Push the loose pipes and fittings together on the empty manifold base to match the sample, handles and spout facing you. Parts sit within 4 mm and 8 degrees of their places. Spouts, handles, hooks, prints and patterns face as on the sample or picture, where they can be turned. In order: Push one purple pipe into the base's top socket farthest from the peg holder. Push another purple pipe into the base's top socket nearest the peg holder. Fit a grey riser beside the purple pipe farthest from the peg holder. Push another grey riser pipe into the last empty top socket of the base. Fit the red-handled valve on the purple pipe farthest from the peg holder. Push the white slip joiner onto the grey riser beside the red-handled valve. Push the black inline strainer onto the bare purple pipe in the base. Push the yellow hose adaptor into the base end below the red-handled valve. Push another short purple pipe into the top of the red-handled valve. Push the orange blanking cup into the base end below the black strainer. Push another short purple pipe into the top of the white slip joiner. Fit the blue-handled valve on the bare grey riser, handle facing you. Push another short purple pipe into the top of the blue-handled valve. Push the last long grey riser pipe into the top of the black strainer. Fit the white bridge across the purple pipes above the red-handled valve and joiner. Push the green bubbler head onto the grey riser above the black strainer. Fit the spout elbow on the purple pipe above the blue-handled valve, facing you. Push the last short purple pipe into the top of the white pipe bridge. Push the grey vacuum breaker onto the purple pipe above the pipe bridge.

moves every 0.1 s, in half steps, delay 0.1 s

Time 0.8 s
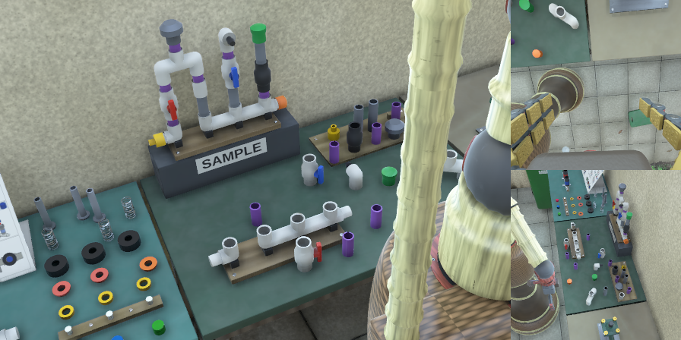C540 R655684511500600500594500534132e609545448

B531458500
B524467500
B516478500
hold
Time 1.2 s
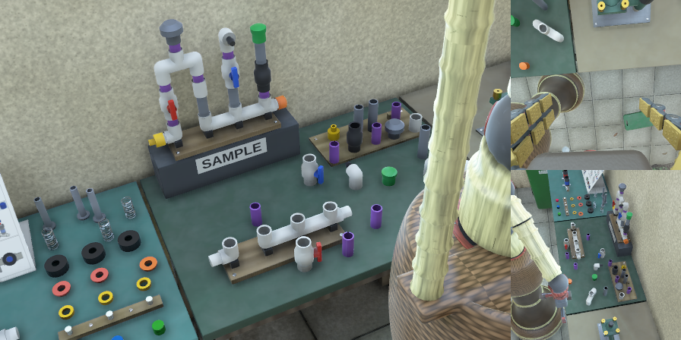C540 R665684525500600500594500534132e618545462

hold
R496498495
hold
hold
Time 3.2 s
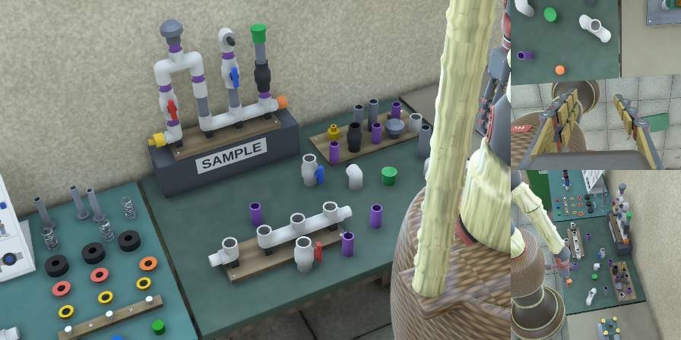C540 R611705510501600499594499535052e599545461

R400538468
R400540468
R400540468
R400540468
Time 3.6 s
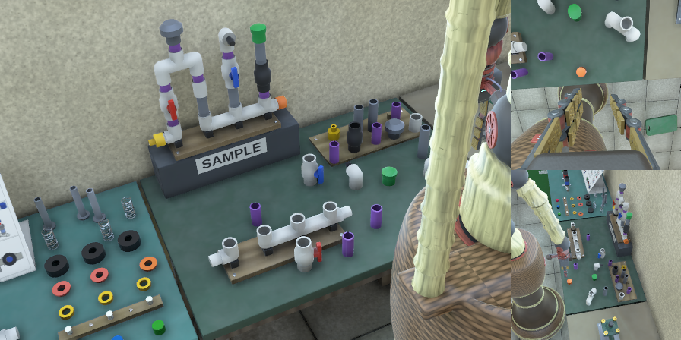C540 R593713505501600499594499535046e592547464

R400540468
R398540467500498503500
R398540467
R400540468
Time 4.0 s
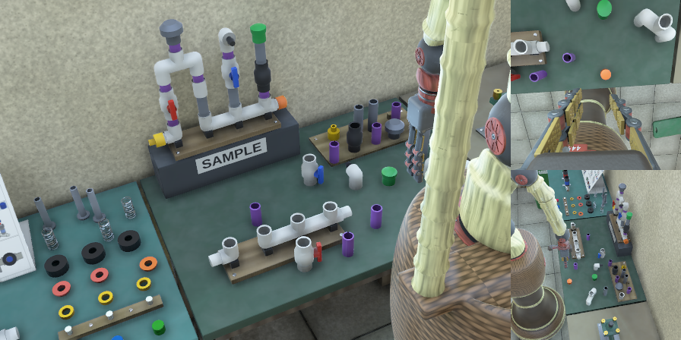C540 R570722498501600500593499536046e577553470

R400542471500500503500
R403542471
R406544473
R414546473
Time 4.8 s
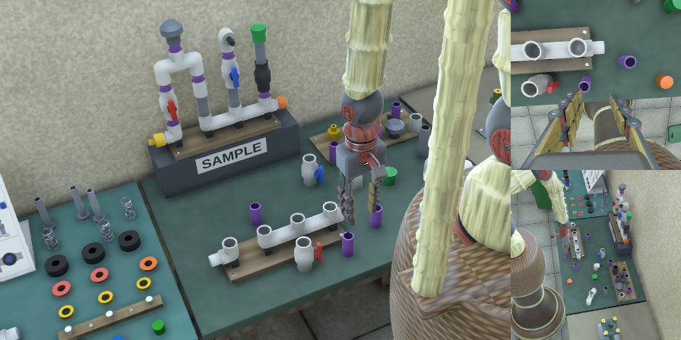C540 R535742488501600500593499536046e546570474

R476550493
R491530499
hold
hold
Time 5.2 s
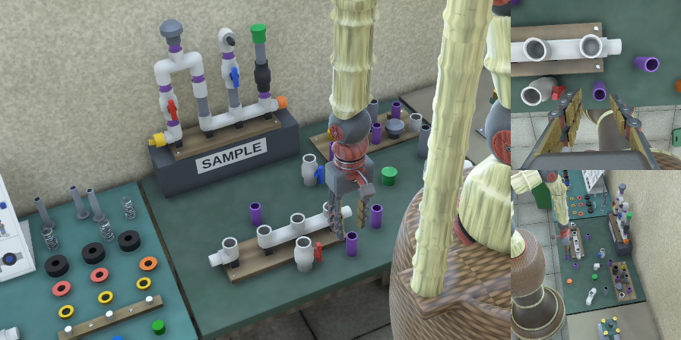C540 R532749488500600500593500537046e542576477

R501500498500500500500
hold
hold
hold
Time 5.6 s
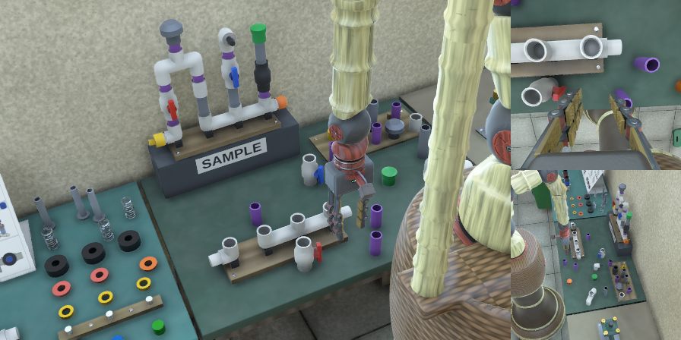C540 R532749487500600500593500537046e541577477

R503498500
R510496500
R526496499
R547496499500502500500
R566500500500504500500
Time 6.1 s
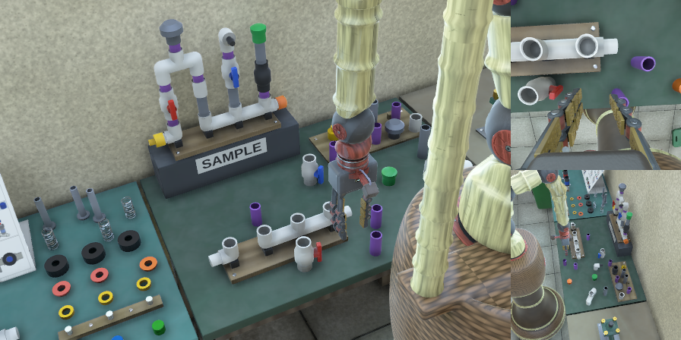C540 R536748488500600500593500536046e544576478

R567506499
R553514498500502500500
R533512499
hold
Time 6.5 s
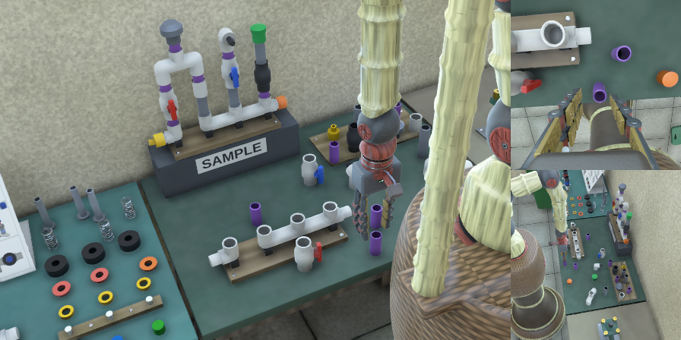C540 R547751487500600499594500535046e551578482

hold
hold
R501500498
hold
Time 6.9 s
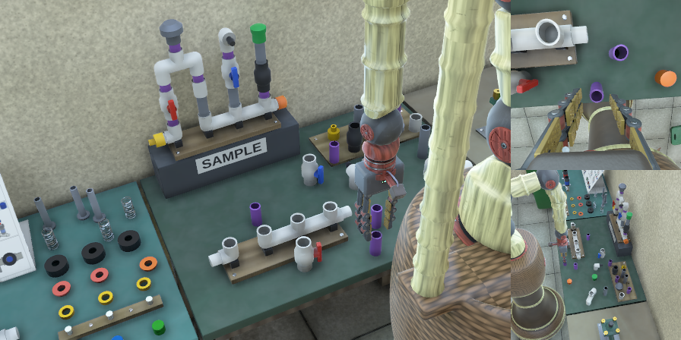C540 R547751487500600499594500535046e552578480

hold
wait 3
R504498498
hold
hold
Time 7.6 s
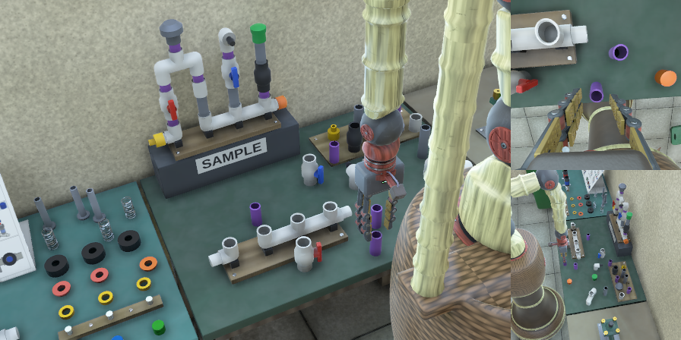C540 R548751487500600499594500535046e552578480

hold
R501510498
R501522498
R503532500
R502536501502502501487
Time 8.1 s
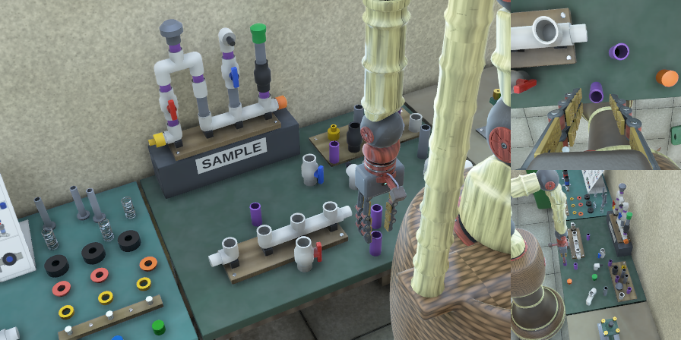C540 R547753487500600499594500535046e552580481

R503536500
R501530498
R503516500
hold
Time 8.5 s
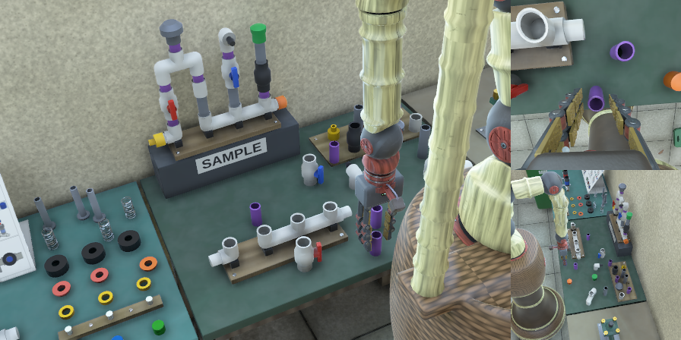C540 R547761487500600500594500534038e550588484

hold
R501498498500500500466
hold
hold
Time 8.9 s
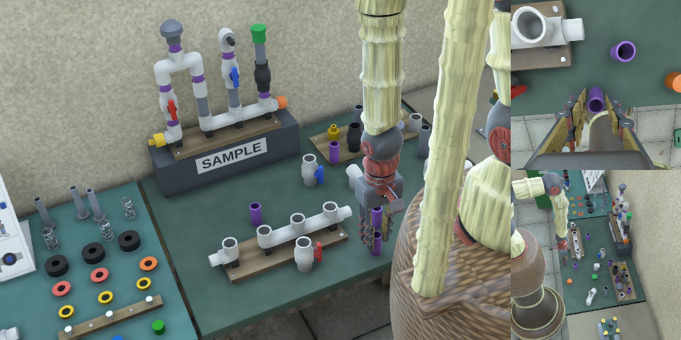C540 R548761487500600500594500534027e550587484

hold
hold
hold
R501496498
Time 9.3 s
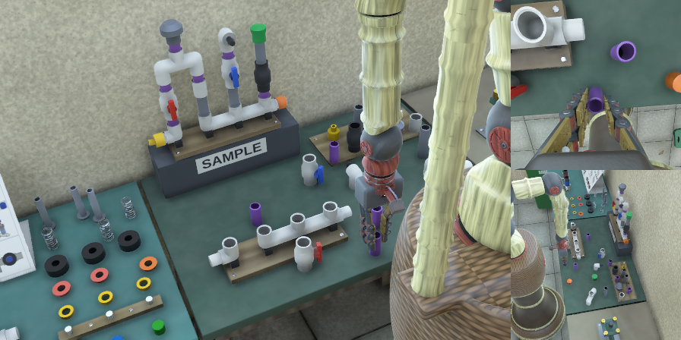C540 R548761487500600500594500534025e550587484

R501482498
R501464498
R498442499
R491428499500498500500
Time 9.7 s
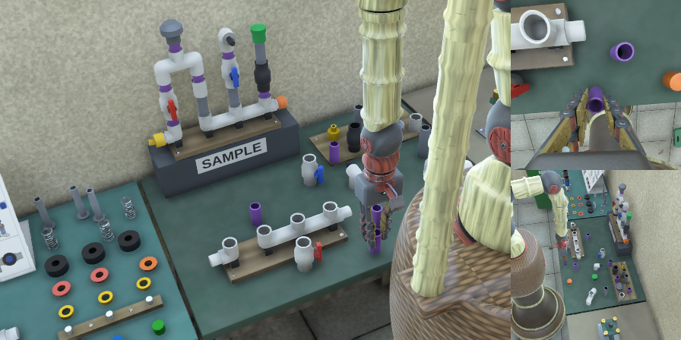C540 R547756487500600500594500534024e552581481

R470418498
R445418495
R420430492
R407446490498498499500
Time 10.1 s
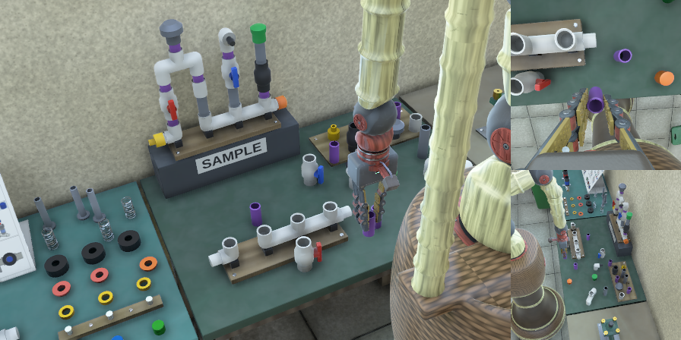C540 R539740487500600500594500535024e551567469

R397462490
R393472492499498502500
R391480491
R389484490
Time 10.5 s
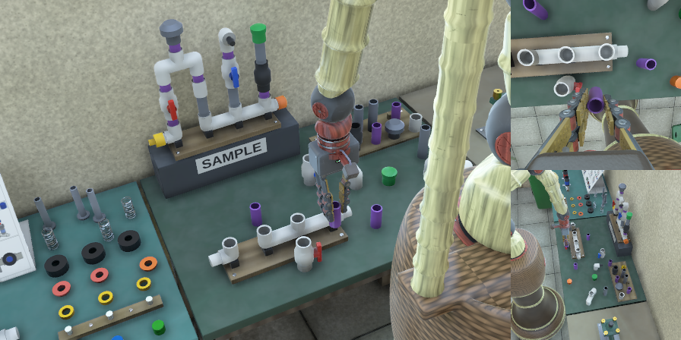C540 R518732486501600500593499536024e542565462

R390486488499498502500
R389486490
R391488491
R394492491
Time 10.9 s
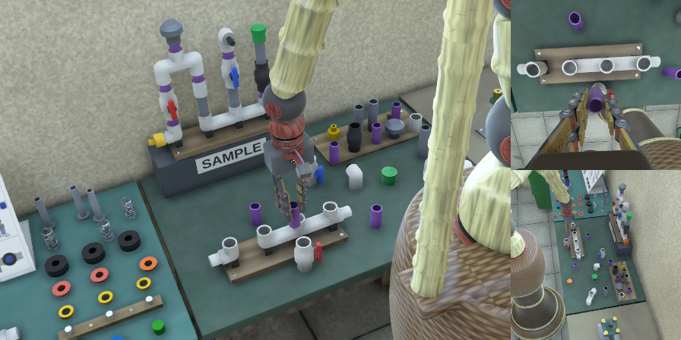C540 R495729484501600500593499537024e532567458

R398496491500498503500
R404502491
R411514491
R423526492499498502500
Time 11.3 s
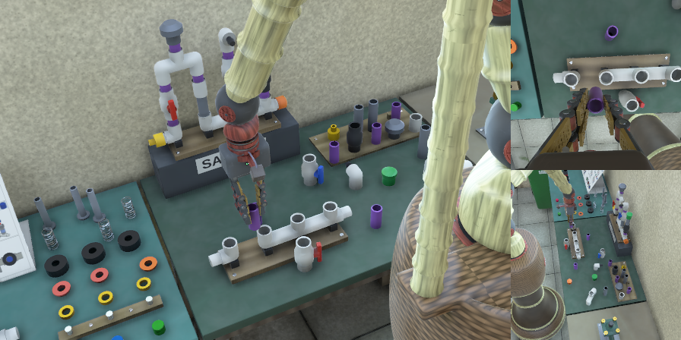C540 R475729483501600500593499538024e522573457

R445536495
R470538498
R491526499
hold
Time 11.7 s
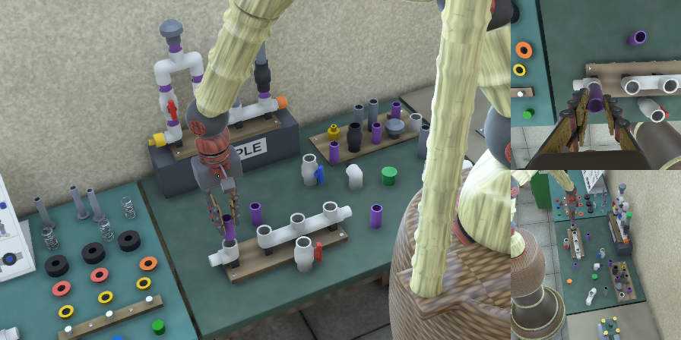C540 R464736482501600500592499538024e516579457

R501498498
hold
hold
R503506500
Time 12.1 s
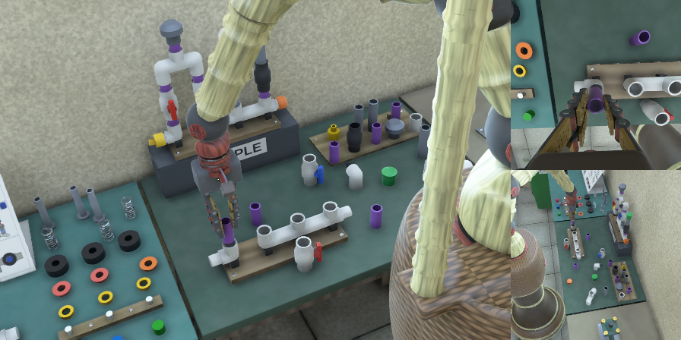C540 R464737482500600500592500538024e516580458

R506514499502500501500
R506520499
R504520498
R504524498
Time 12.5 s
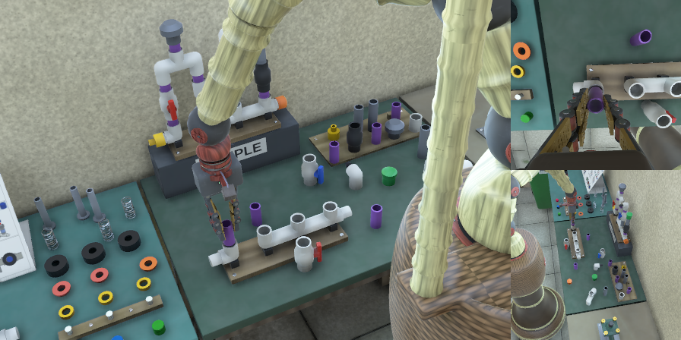C540 R464740482500600500592500538024e515582458

R505528496
R505534496
R505538496
R505532496
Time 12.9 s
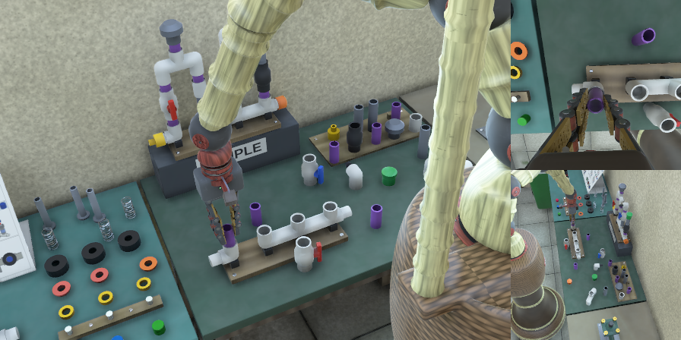C540 R464744482500600501592500538024e513586459

hold
hold
R502506497
R502498497500500500517
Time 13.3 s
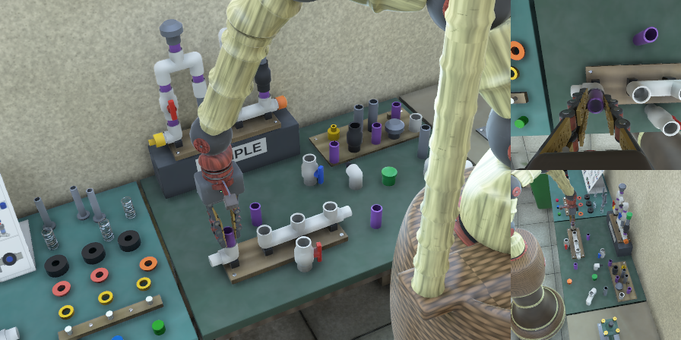C540 R464745482500600501592500538024e513586459

R502496497
hold
hold
hold
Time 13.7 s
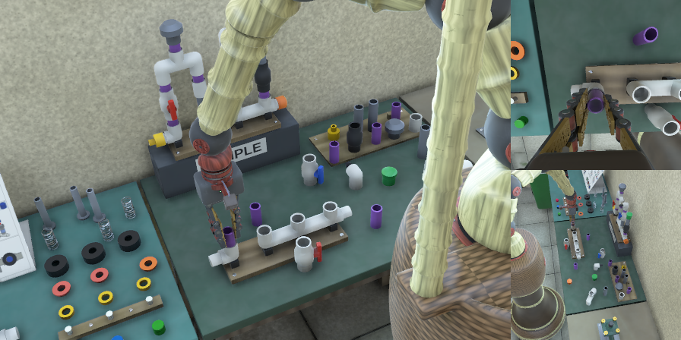C540 R464745482500600501592500538032e513586459

hold
hold
hold
R501496498
R501482498
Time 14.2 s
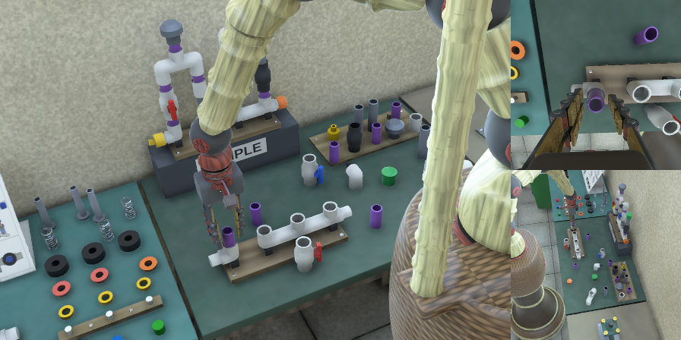C540 R464745482500600501592500538041e513586459

R503466500500500500505
R503448502
R507442510
R517454539
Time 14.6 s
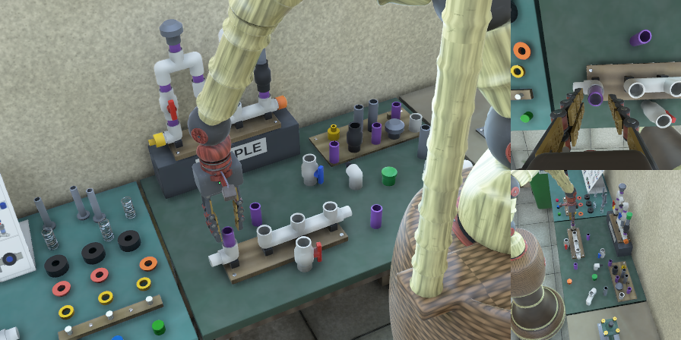C540 R464737482499600501592500538042e515581458

R531476571498502499500
R537500593
R537516597
R538530588
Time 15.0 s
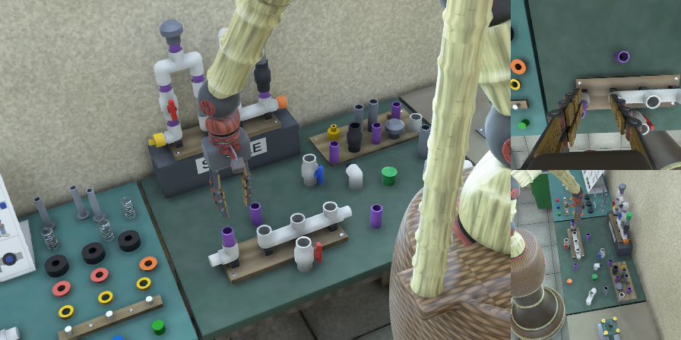C540 R471734500500600499593500537046e521579467

R534538583502502501500
R530548568
R525556555
R516556533
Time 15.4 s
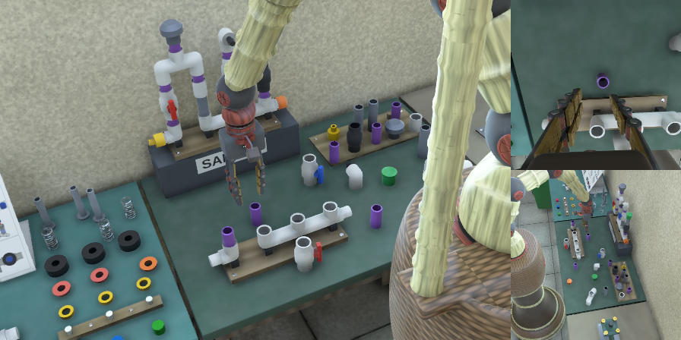C540 R476742513499600499593501537046e522585476

R510548517
R504528505
hold
hold
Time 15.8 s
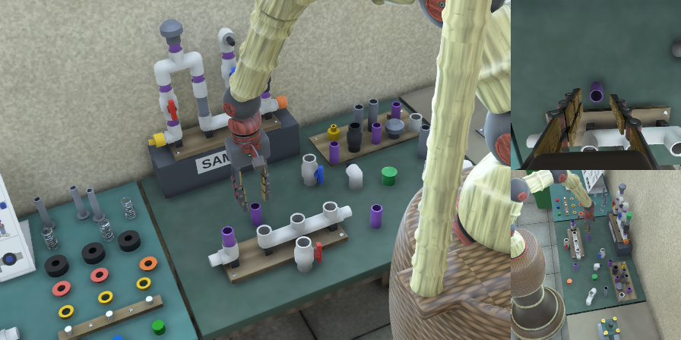C540 R478751517500600500593500537047e521593481

R503498500500500500500
R503498500
hold
hold
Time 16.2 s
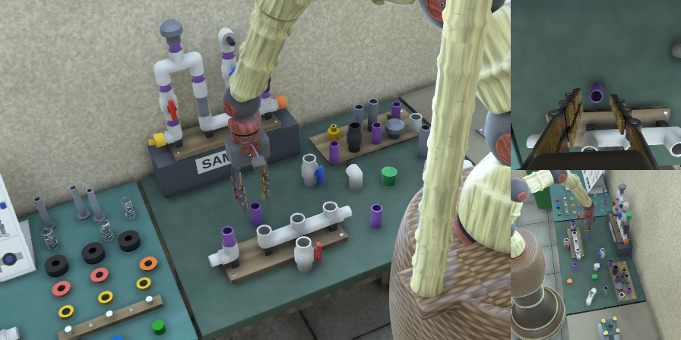C540 R478751517500600500593500537047e521593481

hold
R501510498
R503522500
R503534500
R503536500500500500487
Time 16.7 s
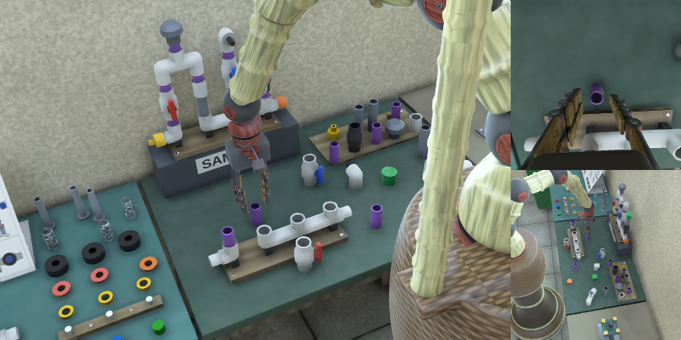C540 R478754517500600500593500537046e520595481

R503534500
R504528498
R503514500
hold
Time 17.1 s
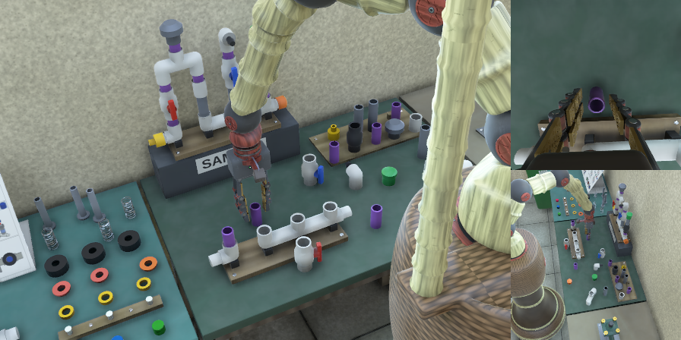C540 R478761517500600499593500537039e518601483

hold
R501498498500500500467
hold
hold
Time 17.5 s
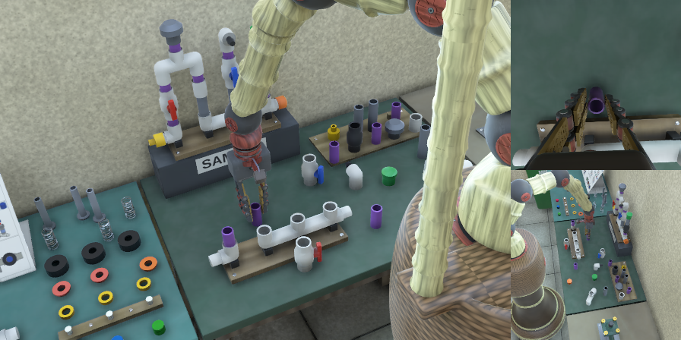C540 R478761517500600499593500537025e518601483

R503498500
hold
hold
R503496500
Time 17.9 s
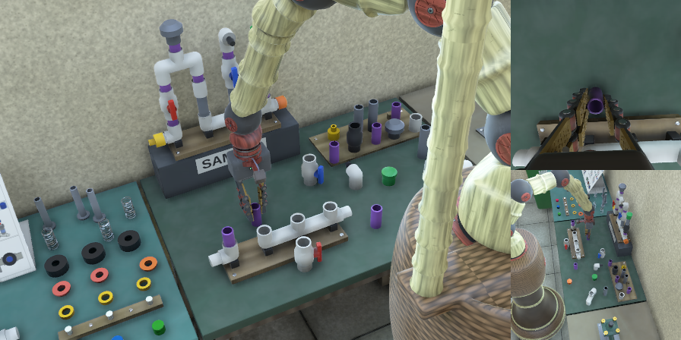C540 R478761517500600499593500537024e518601483

R503482500
R503466500
R507446497
R513434495
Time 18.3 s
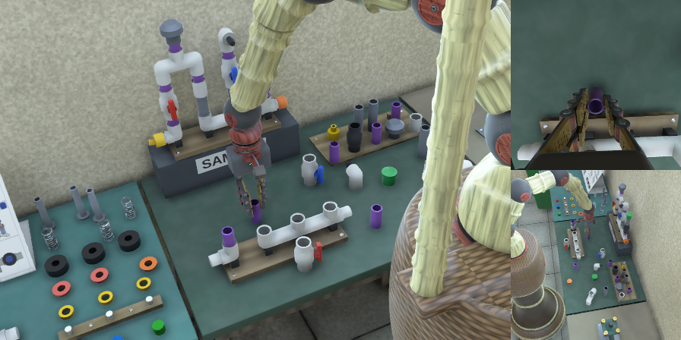C540 R478755517500600500593500537024e520596482

R532424493
R555424488
R576432483
R587442481
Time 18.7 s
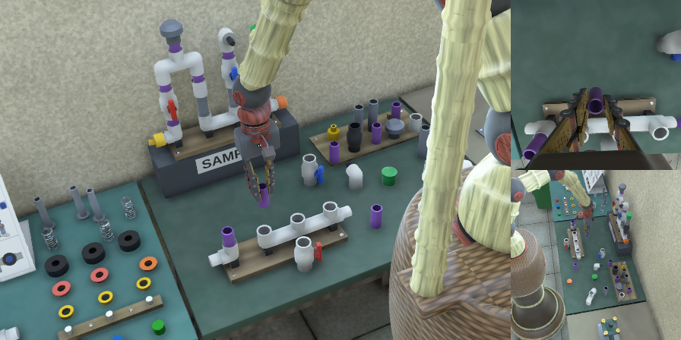C540 R488740515499600500593501537024e529582478

R595456479
R595462479498498499500
R595470479
R595478479501498498500
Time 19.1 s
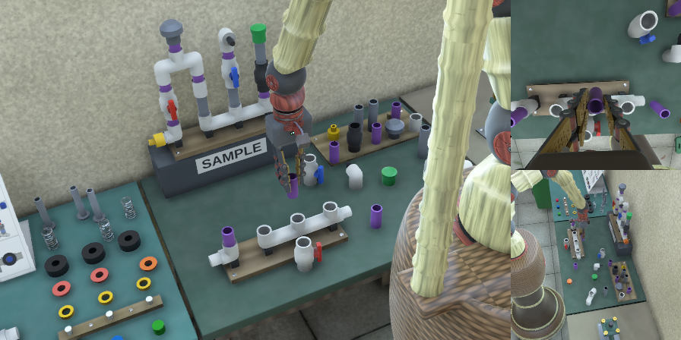C540 R504733511499600500593501537024e538573476

R590496480
R580512481
R554528489
R529536494
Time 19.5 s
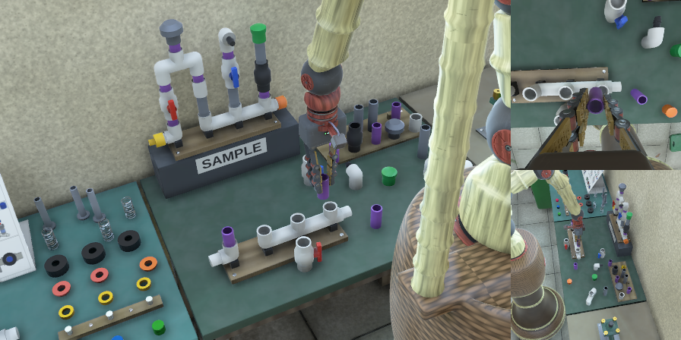C540 R522734507499600500593500538024e547569475

R511526498
hold
hold
hold
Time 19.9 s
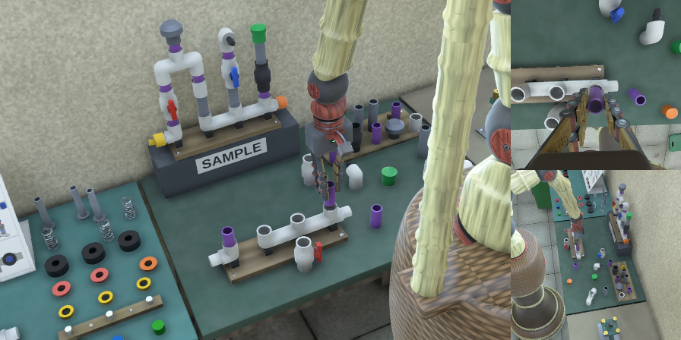C540 R523737507500600500593500538024e547571477

R504508498
R504516498
R504520498
R504520498
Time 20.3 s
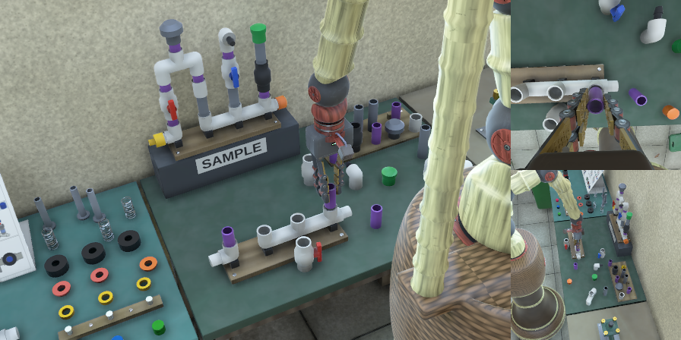C540 R523740507500600500593500538024e546573478

R504524498
R505530496
R503536495
R503538495
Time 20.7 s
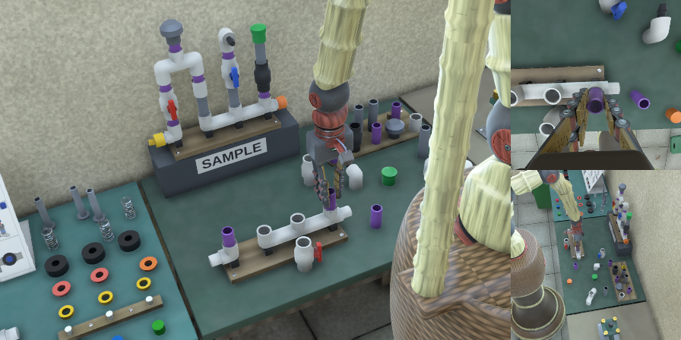C540 R523744507500600500593500538024e544576480

R505530493
R505520493
hold
hold
R503508495
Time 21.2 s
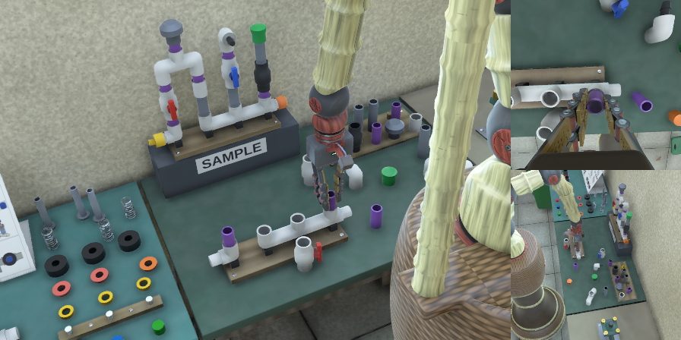C540 R523745507500600501593500538024e544577481

R502500497498500499517
R502498497
hold
hold
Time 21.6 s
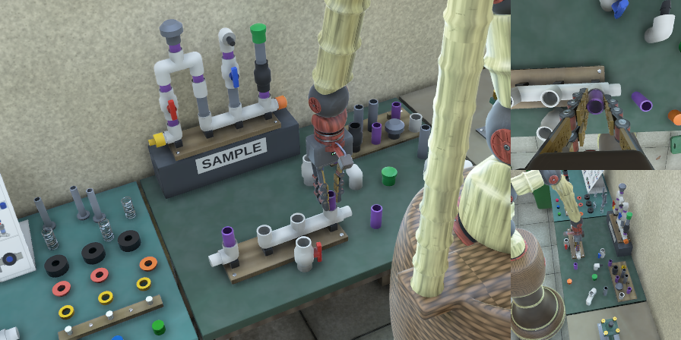C540 R523746507500600500593500538028e544577480

hold
hold
R503494500
R503482500
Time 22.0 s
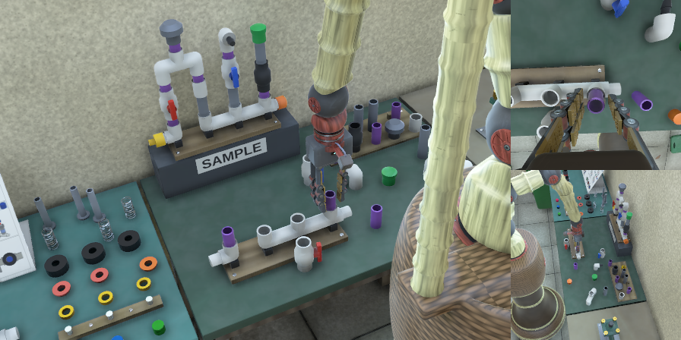C540 R523745507500600500593500538041e544577480

R503464500499500502505
R503446500
R509436504500500500500
R527434524
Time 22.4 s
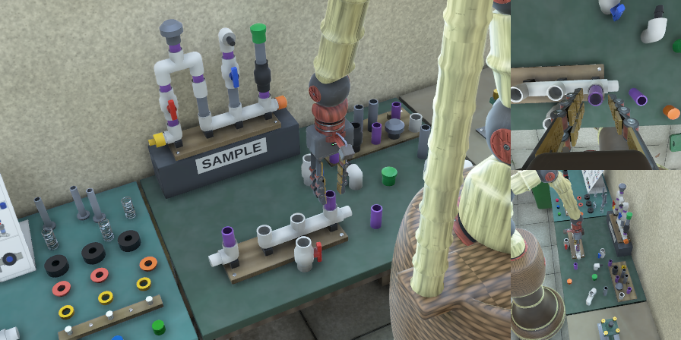C540 R524736507500600500593500538044e548570476

R548440544
R565456564
R578474570
R582488575
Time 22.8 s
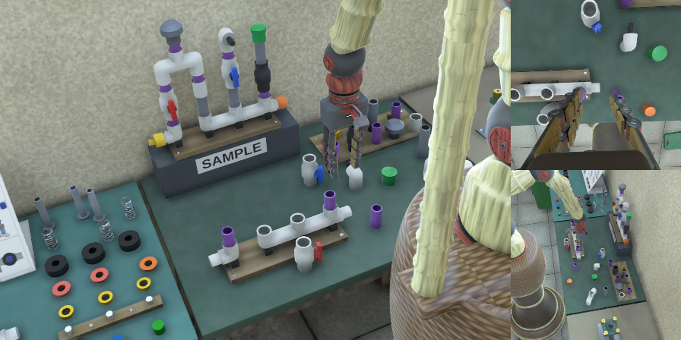C540 R536726518499600500593501538046e559564478

R580496577
R580502577501502498500
R582506578
R582506578
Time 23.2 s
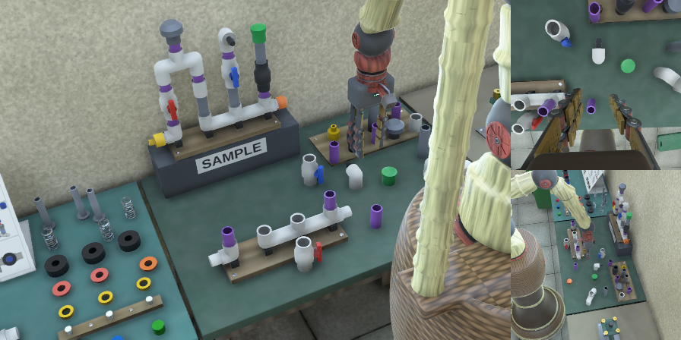C540 R552726534499600499593501537046e568566486

R582506575
R580506577
R580508577
R579510576
